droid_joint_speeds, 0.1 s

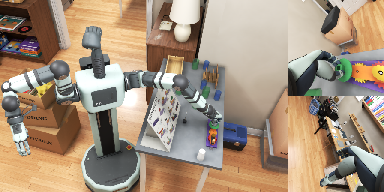R joints 157 -9 -81 109 -76 -26 -11, 382 -410 406, 0 0 -100, 100 0 0, 81, tips 13 -10 103, 18 89 104, 3 90 105, -11 90 102. L joints 121 34 -36 85 17 -11 51, 342 671 74, -2 0 -100, 19 -98 -1, 18, tips 13 -23 104, 20 -53 105, 5 -54 105, -8 -36 47. Torso joints 756. Base. Camera 1174 -143 1382, -66 25 -71, 33 94 1

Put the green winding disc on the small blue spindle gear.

[0.00, 0.00, 0.00, 0.00, 0.00, 0.00, 0.00, 0.00, 0.000, 0.000, 0.000, 0.000, 0.000, 0.000, 0.000, 0.000, 0.000, 0.000, 0.000, 0.000, -0.06, 0.00, 0.03, -0.04, 0.01, -0.04, 0.00, 0.96, 0.000, 0.000, 0.000, 0.000, 0.000, 0.000, 0.000, 0.000, 0.000, 0.000, 0.000, 0.000, 0.000, 0.000, 0.000, 0.00]
